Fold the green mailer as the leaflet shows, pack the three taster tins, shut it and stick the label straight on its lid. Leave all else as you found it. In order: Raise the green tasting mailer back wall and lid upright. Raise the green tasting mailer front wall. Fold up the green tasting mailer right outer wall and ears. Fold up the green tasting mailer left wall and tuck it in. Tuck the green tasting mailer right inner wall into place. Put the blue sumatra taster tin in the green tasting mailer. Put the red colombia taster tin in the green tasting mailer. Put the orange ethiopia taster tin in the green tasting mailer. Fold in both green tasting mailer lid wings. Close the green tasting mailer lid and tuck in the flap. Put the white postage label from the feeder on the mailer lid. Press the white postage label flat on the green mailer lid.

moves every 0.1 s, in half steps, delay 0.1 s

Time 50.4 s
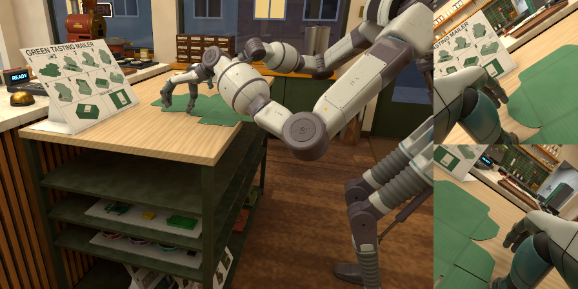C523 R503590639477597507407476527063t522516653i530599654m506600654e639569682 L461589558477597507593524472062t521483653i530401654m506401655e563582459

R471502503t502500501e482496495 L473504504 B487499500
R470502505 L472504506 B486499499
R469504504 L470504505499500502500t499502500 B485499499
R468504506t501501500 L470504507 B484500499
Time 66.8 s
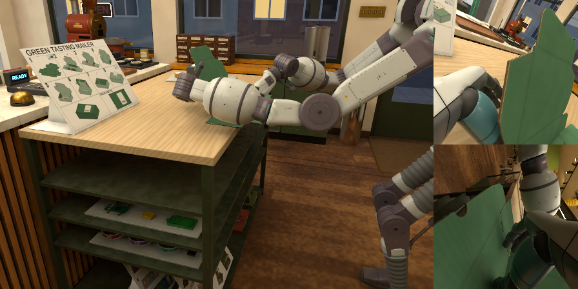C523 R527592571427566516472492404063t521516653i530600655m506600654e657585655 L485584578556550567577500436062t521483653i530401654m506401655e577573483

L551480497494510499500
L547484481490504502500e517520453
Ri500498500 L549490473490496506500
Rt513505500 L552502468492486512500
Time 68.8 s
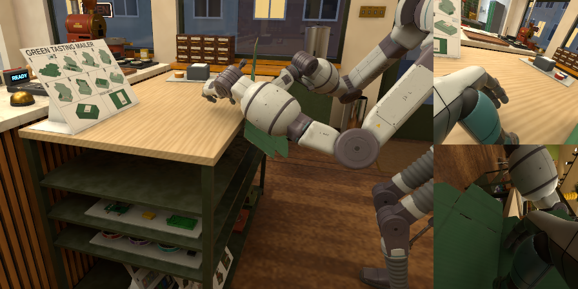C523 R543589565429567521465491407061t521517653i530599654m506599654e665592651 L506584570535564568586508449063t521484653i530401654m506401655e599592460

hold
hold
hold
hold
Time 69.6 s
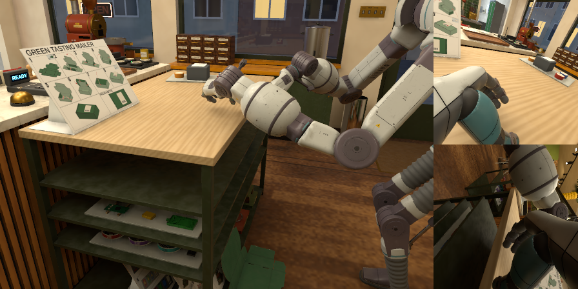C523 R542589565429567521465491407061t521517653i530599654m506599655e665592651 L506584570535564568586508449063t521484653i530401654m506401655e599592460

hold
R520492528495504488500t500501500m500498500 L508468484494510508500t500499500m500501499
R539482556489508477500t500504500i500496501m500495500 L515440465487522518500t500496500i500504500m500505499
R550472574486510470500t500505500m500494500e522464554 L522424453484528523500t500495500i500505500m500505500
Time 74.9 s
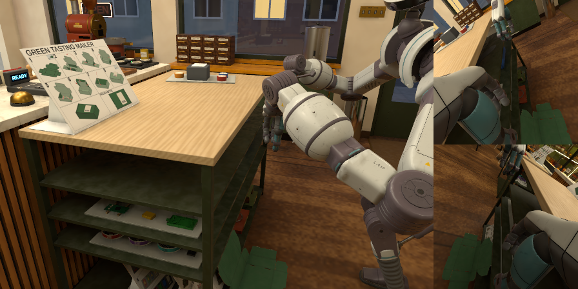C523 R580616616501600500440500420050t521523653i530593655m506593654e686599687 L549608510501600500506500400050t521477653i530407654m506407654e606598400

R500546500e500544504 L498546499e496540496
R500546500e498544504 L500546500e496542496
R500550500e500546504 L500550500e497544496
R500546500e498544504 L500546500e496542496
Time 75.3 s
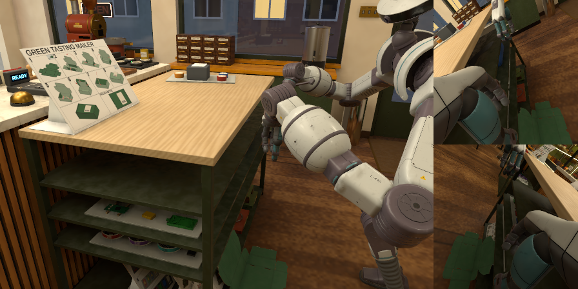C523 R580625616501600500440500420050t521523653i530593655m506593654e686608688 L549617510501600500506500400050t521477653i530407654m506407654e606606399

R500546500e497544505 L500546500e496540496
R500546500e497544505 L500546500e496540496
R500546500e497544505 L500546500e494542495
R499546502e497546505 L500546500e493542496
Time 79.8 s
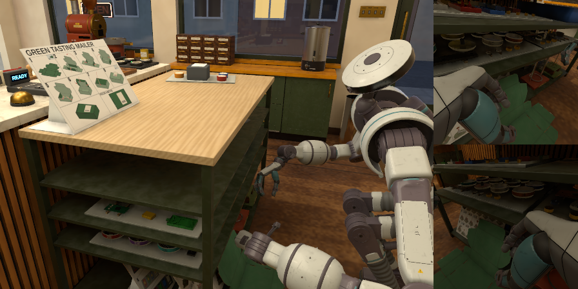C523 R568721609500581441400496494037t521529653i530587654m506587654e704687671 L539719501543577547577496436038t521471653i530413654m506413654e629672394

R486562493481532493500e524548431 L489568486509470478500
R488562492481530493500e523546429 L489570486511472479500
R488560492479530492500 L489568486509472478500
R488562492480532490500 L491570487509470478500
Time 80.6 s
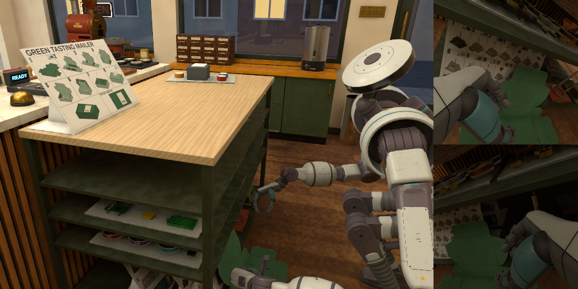C523 R562745605481562424407514535037t521529653i530587654m506587654e712704644 L535746496540554574592474470038t521471653i530413654m506413654e640686404

R489562490480532490500 L495540493505482487500
R488562489480532490500 L497516496
R489560490480532490500
R489556490482528491500
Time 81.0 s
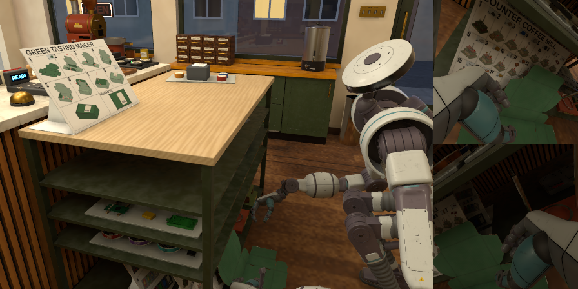C523 R559757603468552421418527551037t521529653i530587654m506587654e713711628 L534755495535547581592466480038t521471653i530413654m506413654e642689408

R493538492489518495500
hold
hold
hold
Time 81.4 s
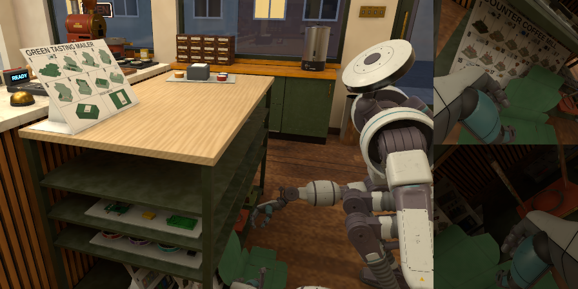C523 R557765601459547421427535559037t521529653i530587654m506587654e712714617 L534755495535547581592466481038t521471653i530413654m506413654e643689407

hold
R477504506
R452508511
R435510514
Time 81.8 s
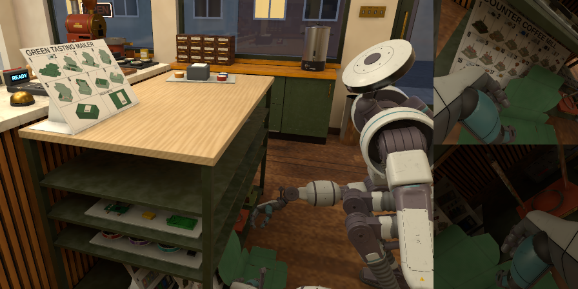C523 R556765602459547422427534559037t521529653i530587654m506587654e711714617 L534755495535547581592466481038t521471653i530413654m506413654e643689407

R436512515
R438510516500502500500
R439510514
R440512512
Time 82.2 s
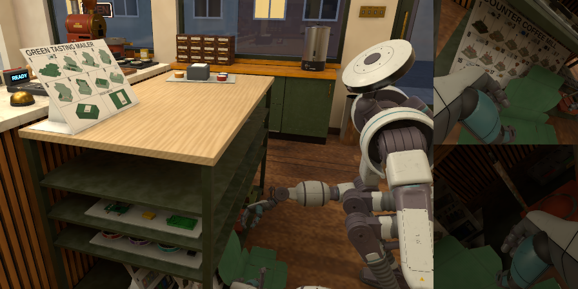C523 R543767605459547422427534559037t521529653i530587654m506587654e698717619 L534755495535547581592466481038t521471653i530413654m506413654e643689407

R439510510
R447510489501492498500
R458510468501482498500
R469510451502474501500
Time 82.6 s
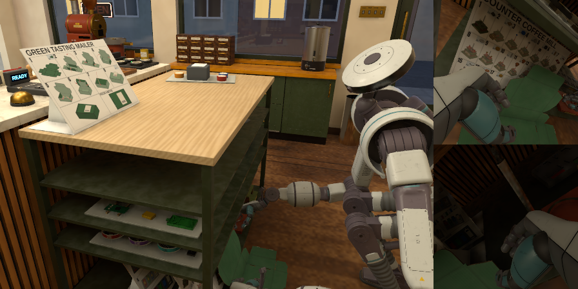C523 R531769605461547421426535557037t521529653i530587654m506587654e685718620 L534755495535547581592466481038t521471653i530413654m506413654e643689407

R477508444502472501500
R480508438500472500500
R480508438500472500500
R480508438500472500500
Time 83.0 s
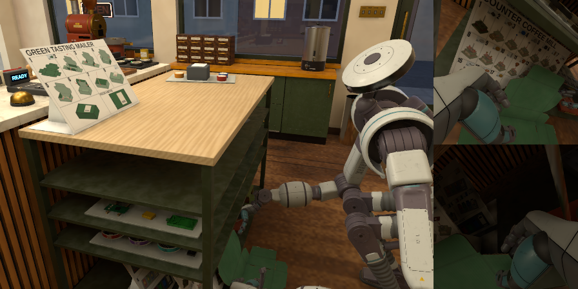C523 R526771594476547415416534543037t521529653i530587654m506587654e674716624 L534755495535547581592466481038t521471653i530413654m506413654e643689407

R481506444500474500500
R489504463500484500500
hold
hold
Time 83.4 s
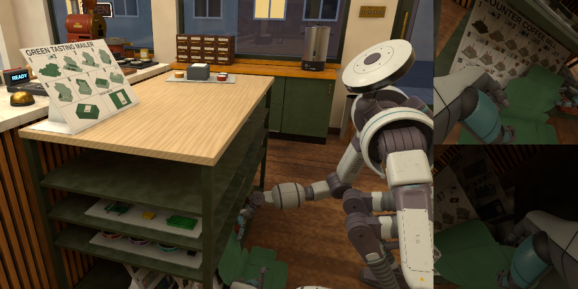C523 R524773583490547412410534528037t521529653i530587654m506587654e665715625 L534755495535547581592466481038t521471653i530413654m506413654e643689407

Rt500501500m500499500
Rt500504500i500496500m500496500
hold
Ri500496500m500496500
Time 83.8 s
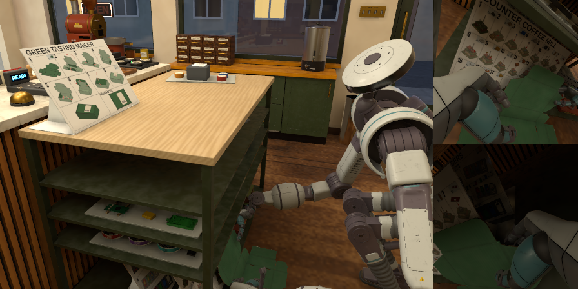C523 R524773583490547412410534528033t522531653i530585654m506585654e665715625 L534755495535547581592466481038t521471653i530413654m506413654e643689407

Rt500503500i500496500m500496500
Ri500496500m500496500
Rt500503500i500496500m500496500
Rt500503500i500496500m500496500
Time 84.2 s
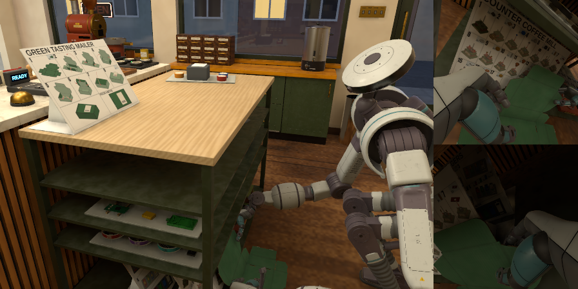C523 R524773583490547412410534528025t522534653i530580654m506580654e665715625 L534755495535547581592466481038t521471653i530413654m506413654e643689407

Rt500503500i500496500m500496500
Rt500503500i500496500m500496500
Rt500503500i500496500m500496500
Rt499503500i500496500m500496500
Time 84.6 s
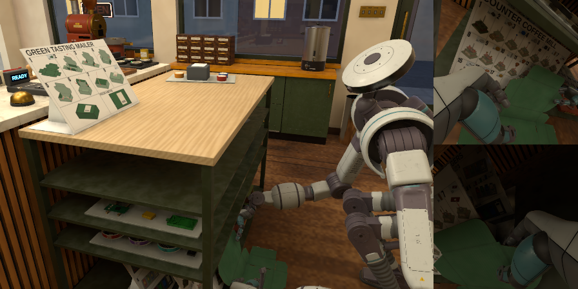C523 R524773583490547412410534528017t522538653i530575654m506575654e665715625 L534755495535547581592466481038t521471653i530413654m506413654e643689407

Rt499503500i500495500m500496500
Rt500504500i500495500m500496500
Rt500504500i500495500m500496500
Rt500504500i500495500m500496500
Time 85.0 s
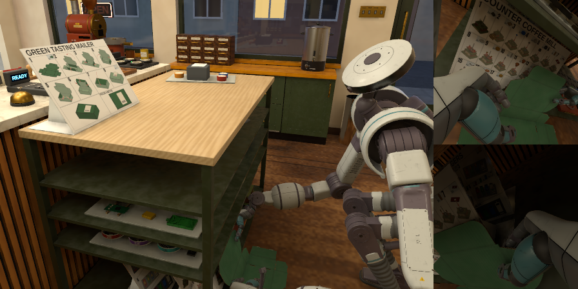C523 R524773583490547412410534528008t521542653i530570655m506570654e665715625 L534755495535547581592466481038t521471653i530413654m506413654e643689407

Rt500504500i500495500m500496500
Rt500504500m500496500
Rt500499500i500498499m500501500
Rt501509497i500493497m500498499
Rt502520493i499486494m500495497
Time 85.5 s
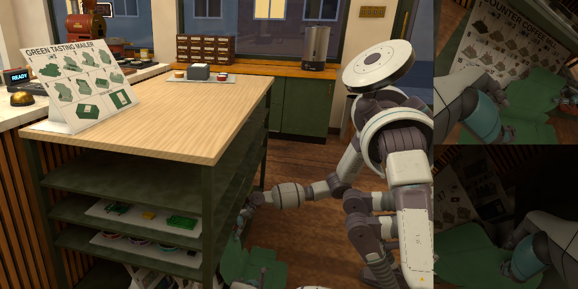C523 R524773583490547412410534528001t521544653i530566655m506566654e665715625 L534755495535547581592466481038t521471653i530413654m506413654e643689407

Rt503527489i499482492m500492496
R500500500500498500500
Rt503525490i499481492m501493497
hold
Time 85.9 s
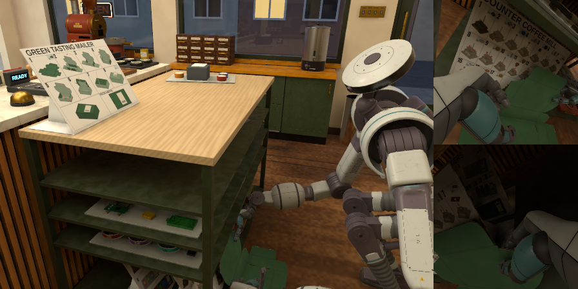C523 R524773583491547412410534528000t522547652i531565654m505564653e665715625 L534755495535547581592466481038t521471653i530413654m506413654e643689407

hold
hold
hold
R508500497500500500500
R519498494
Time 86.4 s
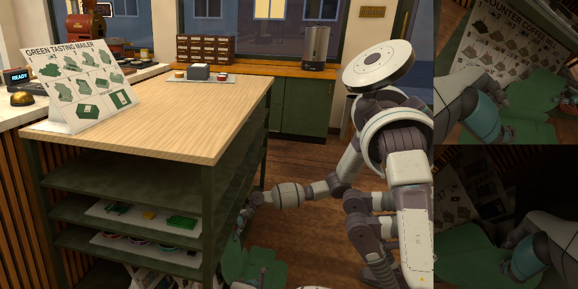C523 R524773583491547412410534528000t523547653i533564655m506564653e664715625 L534755495535547581592466481038t521471653i530413654m506413654e643689407

R531500491
R539502489
R552506486
R563508482
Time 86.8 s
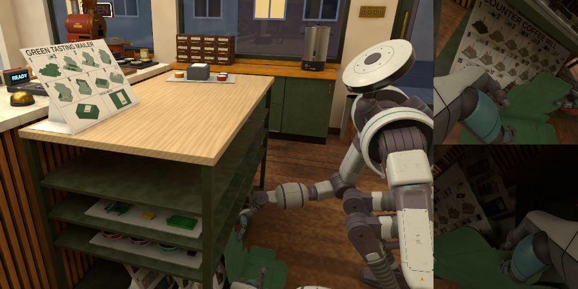C523 R529771582490547412410534528000t523547653i533563654m506565654e670716625 L534755495535547581592466481038t521471653i530413654m506413654e643689407

R572512487
R573516497
R573520510
R571520518
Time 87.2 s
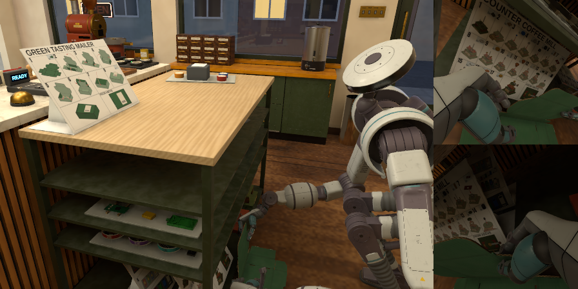C523 R542770580490547412410533528000t523545653i532561654m507568655e682716626 L534754495534547581592466481038t521471653i530413654m506413654e643689407

R567520532
R565518535
R562516538
R556514535
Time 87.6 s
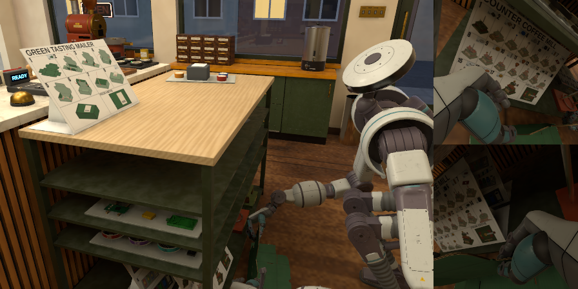C523 R554770585490547412410533528000t521543654i531557652m507570655e694714629 L534755495534547581592466481038t521471653i530413654m506413654e643689407

R545512527t504530488i497491495m500487494
R531510518
R517508511
R508508506t508531488
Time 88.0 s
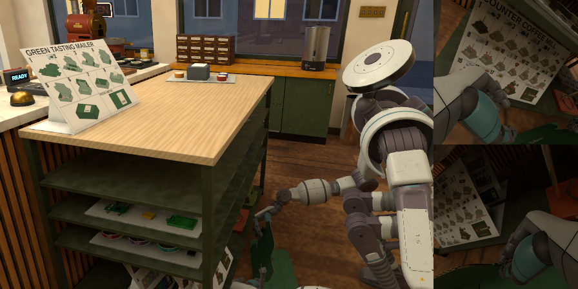C523 R561771590490547412410533528001t517542653i528557651m507571656e702712633 L534755495535547581592466481038t521471653i530413654m506413654e643689407

hold
hold
L528508512502496510500
L557516524503492521500
L579520531503488529500
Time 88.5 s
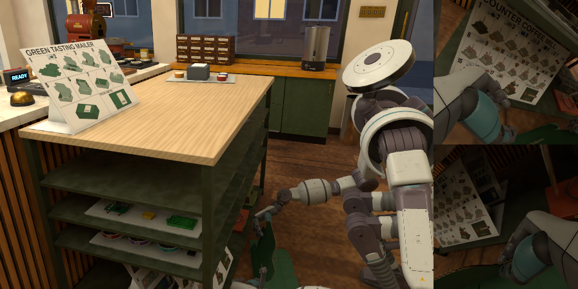C523 R562771590490547412410533527001t517542653i527557651m507571656e702711633 L535755495533548581593468481038t522471653i530413654m506413654e645690408

L575518529503488529500
L573520528504488527500
Rt509531489m500484493 L572520530504488527500
L573522528503488529500
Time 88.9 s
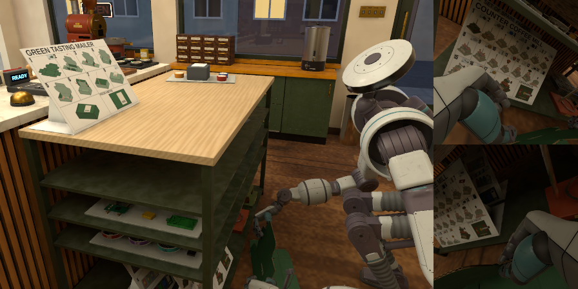C523 R562771590490547412410533527001t517542653i527557651m507572656e702711633 L549759501517551584599488488038t522471653i530413654m506413654e668694414

L572522530503488529500
L567522536504488527500
L557522547504490522500
L533522559504494515500
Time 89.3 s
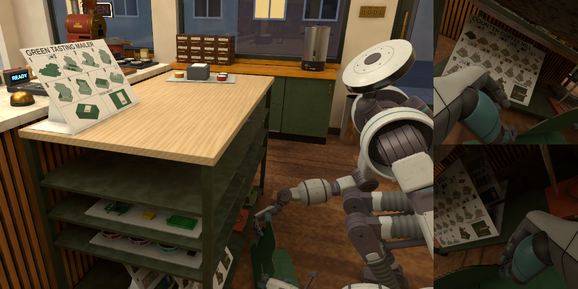C523 R562771590491547412410533527001t518542654i527557651m507571656e702711633 L563763508499551586600508496038t522471653i530413654m506413654e692699432

Rt510531488 L508520569
L492518574
L490518573e478520522
L490518573e470516510
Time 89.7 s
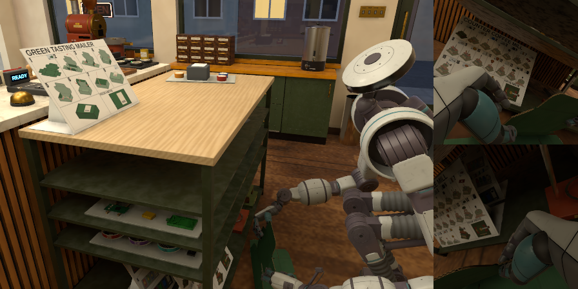C523 R562771590491547412410533527001t518542654i527557651m507571656e702711633 L566767521493549587599515499038t522471653i530413654m506413654e697703447

L488514568e466514496
L492512552e473510495
L495508533
L499504515
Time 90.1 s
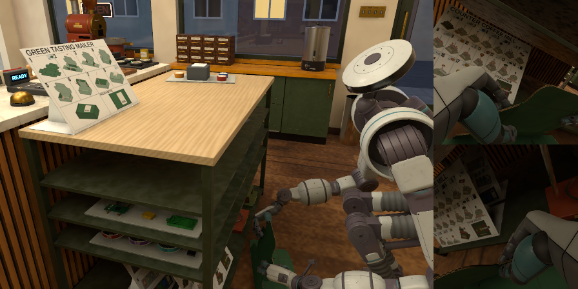C523 R562771590491547412410533527001t518542653i527557651m507571656e702711633 L564770534493549587599514499038t522471653i530413654m506413654e691707448

hold
hold
Rt511531488m499484492 Lt500499500i500501500m500501500
Lt500496500i500504500m500505500
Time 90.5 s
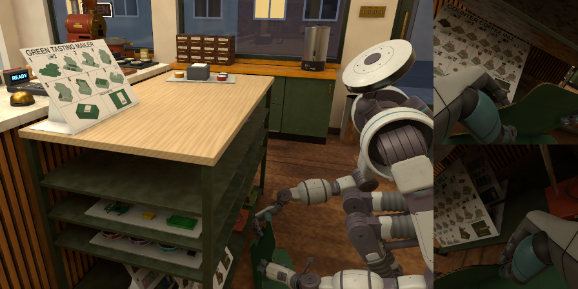C523 R562771590491547412410533527001t518542653i527557651m507571656e702711633 L564770536494549587599514499038t522471653i530413654m506413654e690707449

Li500504500
Lt500496500i500504500m500505500
Lt500497500i500505500m500505500
Lt500497500m500505500
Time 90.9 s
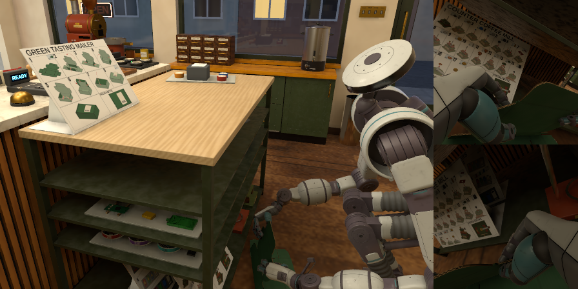C523 R562771590490547412409533527001t517542653i527557651m506572656e702711633 L564770536494549587599514499028t522467653i530417654m506418654e691707449

Lt500497500i500505500m500505500
Lt500497500i500505500m500505500
Lt500496500i500505500m500505500
Lt499496500i500505500m500499500
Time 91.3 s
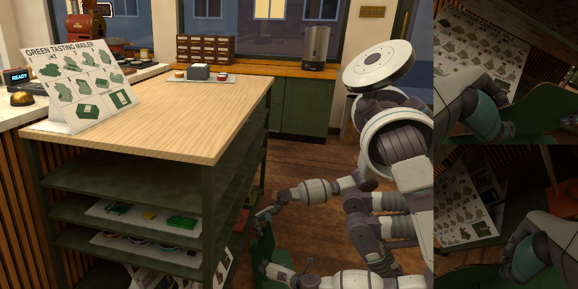C523 R562771590490546412409533527001t517542653i527557651m506572656e702711633 L564770536494549587599514499019t522463653i530424655m506424655e691707449

Lt499496500i500505500m500499500
Lt500496500i500505500
Rt513532488i502492497 Lt500496500i501500500
Lt500496500i500499500
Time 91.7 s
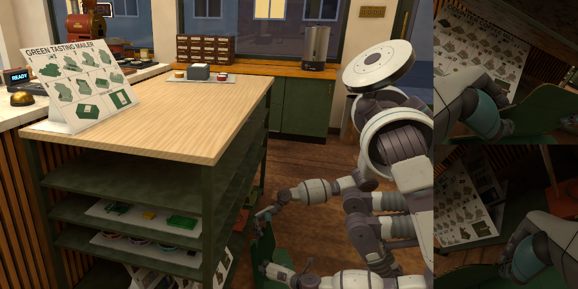C523 R562771590490546412409533527001t517542653i527556651m506572656e702711633 L564770536493549587599514499012t521458653i530428655m506424655e690707449

Lt500496500
Ri499497498m501484493 Lt500496500
Lt500496500
Lt500496500
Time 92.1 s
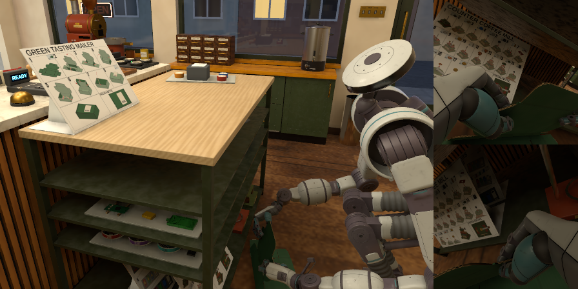C523 R562771590491547412409533527001t518543653i530556651m506572656e702711633 L564770536494549587599514499008t522454653i530427655m506424655e691707449

Ri500495498m500483492 Lt500496500
Lt500498500i500502500m500501500
Lt500495498i500506498m500503499
Lt501487495i500512496m500506498
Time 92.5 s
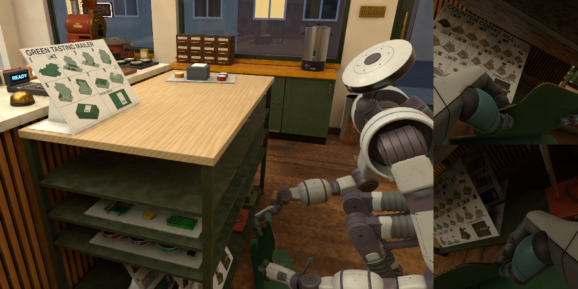C523 R562771590491547412409533527001t518543653i530556652m505572656e702711633 L564770536494549587599514499004t522450653i530427655m506424655e691707449

Rt513531488i499497498m501484493 Lt502478490i500517493m500508496
Lt503478490i499518493m500507497
L500500500t503478490i499518493m501507497
hold
Rt514531488i500495498m501484492
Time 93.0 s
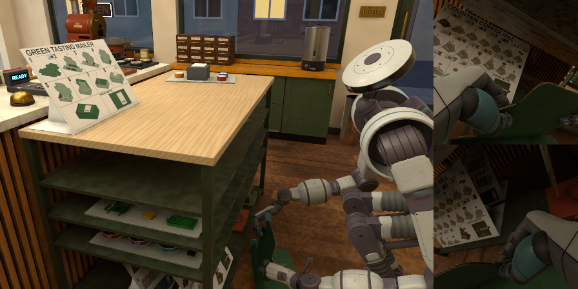C523 R562771590490547412409532527001t518543653i529557651m505572656e702711633 L564770537493549587599514499000t522447652i530429654m506428653e691707449

hold
R504502500 L498494499499502497500
R505490503 L496482500500504496500
R507472504501502498500m501482492 L490466502499508493500
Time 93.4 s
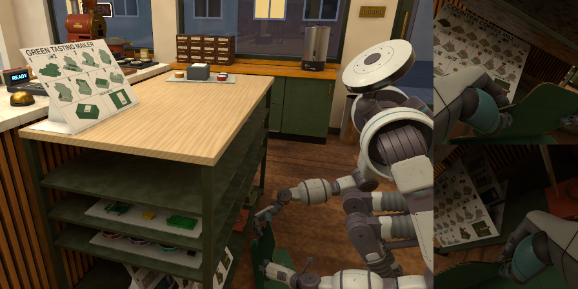C523 R562771590491547412409533527001t518543653i530557652m506572656e702711633 L564770536494550587599513499000t522447652i530429654m506428653e690707448

R511456505 L488452505499510488500
R512442504502500501500i499492496m501485493 L484440505498510486500i499520492m500503499
R509434505t510528489i499488495m500487493 L486436506496512485500
R511434505501500503500 L483434507497514483500
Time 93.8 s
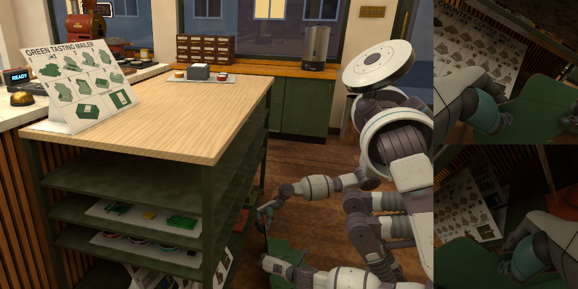C523 R564761591490548413409532528000t522546653i530561653m506568655e706709636 L562760537504551586600505493000t523446652i529428655m507431652e680703433

R512432504 L483434507497514483500
R512432504501500503500t508527489i498487494m502490495 L481434506497512483500
R510432503501498503500 L483434507497512483500
R512434504501498503500 L480434508499512484500
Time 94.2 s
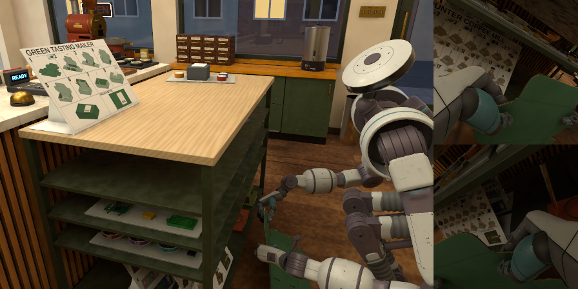C523 R566747592489548413409530528000t522546653i529562654m505567654e710707639 L559747539517551584599492485000t522446652i529429655m506430653e673703428

R512434504501498503500i500485492e514490512 L482434509498514486500
R510436503 L482436509496514485500
R510438503501498503500 L485440508496512485500
R508446502t506527489i499485493 L486450506498510486500
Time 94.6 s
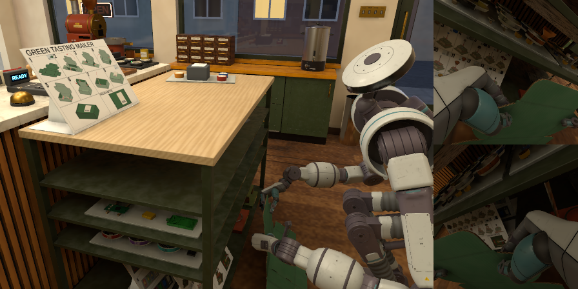C523 R568734592488548413408528528000t523546653i530562653m506565654e714705642 L556734540530550581595481477000t522447652i529430655m506429653e662703425

R506458501499500502500 L490460506499508488500
R504474500499500502500 L492474503499506493500
R502488501 L497488501
R500496500t505526490i499483493
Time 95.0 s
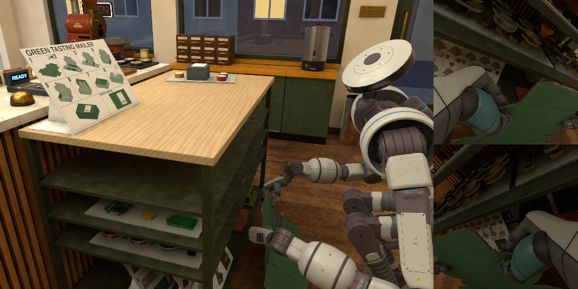C523 R570726593488548413408526528000t523546653i530563653m506565654e715703644 L554727541537549579593475473000t521447652i529430654m506429653e653702423

hold
hold
Rt503527489i497485493m500494497
hold
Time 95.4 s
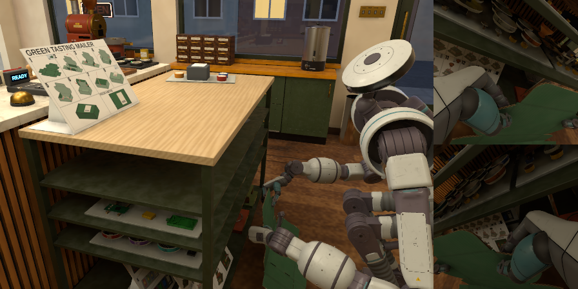C523 R570726593488548413408526528000t524545653i532562654m506564653e715703644 L554726541537549579593475473000t521447652i529430654m506429653e652702423

L499500502
Ri500482491m500495497
hold
hold
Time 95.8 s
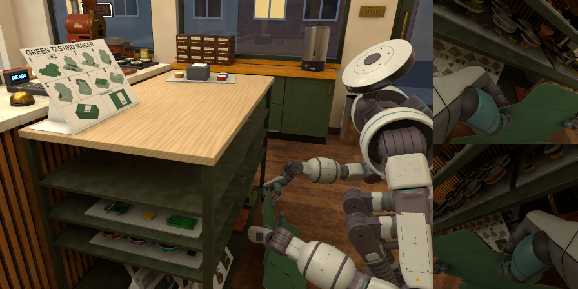C523 R570726593488548413407526528000t522545653i530562654m505564653e715703644 L554726541537549579593475473000t521447652i529430654m506428653e652702423

R500498500t503527489i498485493m501496498 L500498500
R500494500e500492504 L500494500e499496502
R500488500e498484508 L502486501e496488498
R500480500i500482491e499478511 L500478500e495478493
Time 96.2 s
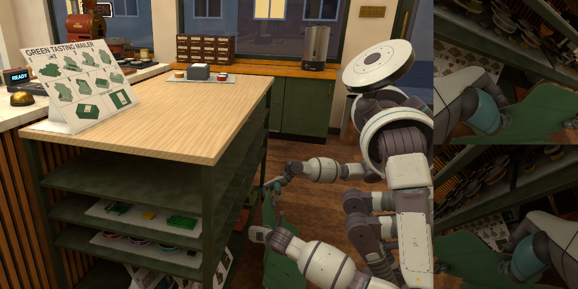C523 R570725593488548413408526528000t522545653i529562654m506565653e715703644 L554726541537549579593475473000t521447652i529430654m506428653e652702423

R500472500e498472508 L500472500e491472491
R500464500i501481490e499466506 L500466500e493464492
R500458500t504526490i502480490e499458506 L500458500e495458493
R500452500e498454508 L500452500e495454493
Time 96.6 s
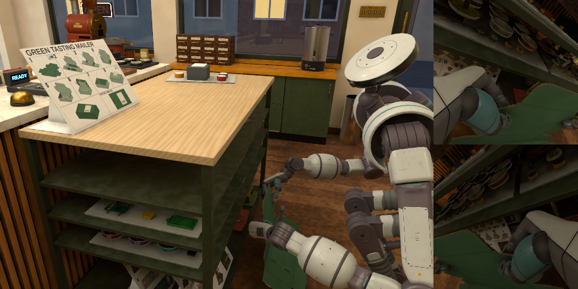C523 R570719593488548413407526527000t521545653i527562653m506565653e715697646 L554719541537549579593475473000t521447652i529430654m506428653e651696422

R500446500502498501500i500481491e498452508 L500446500e493452492
R500442500i499483492m500496499e498452508 L499444502e493450492
R500446500e499450506 L499446502e494450495
R500452500t502526490i498484493e500450504 L500452500e497450496
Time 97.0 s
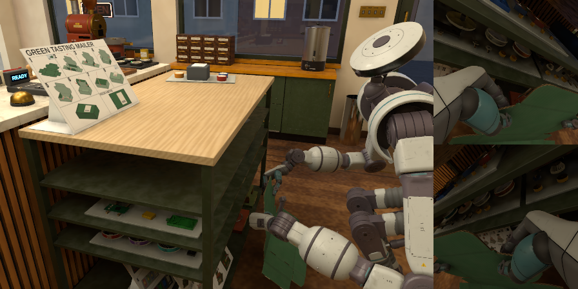C523 R570708593488549413407526527000t522545653i532562653m506565654e715688647 L554708541536549579593475473000t521447652i529431654m506428653e650687421

R498454499e499450502 L500454500e499450497
R498454499t500527489i496487494e500450500 L500454500e498450499
R498452499i493492496e500450500 L499452502i500517493m500506498e498450499
R500454500e502450501 L501454503e500450500
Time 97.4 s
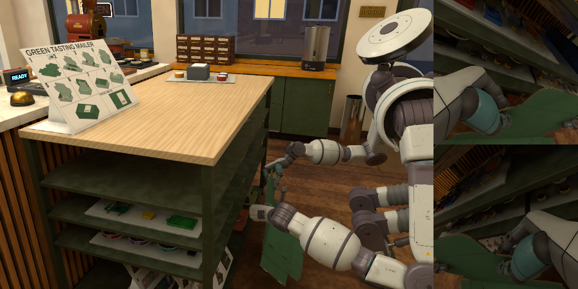C523 R569699593488549413407526527000t522545653i535561654m506565654e714677648 L554698541536549579593475473000t521448652i529431654m506428653e650676420

R500452500t502526490i496486493e502450501 L500454500e498450499
R500456500i497482491e502450501 L500456500e501450498
R500456500500500500500e502450501 L500454500e499450497
R500456500i497484492e502450501 L500456500e500452500
